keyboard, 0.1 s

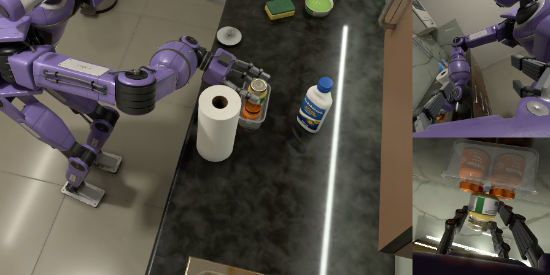R 204 1120 843, 89 27 -36, 38 0 93, 59. L -137 909 1092, -25 26 -93, -93 21 31, 128. Camera 1242, 4 86 51, 100 -4 0

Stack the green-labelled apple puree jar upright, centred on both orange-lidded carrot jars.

R> z28
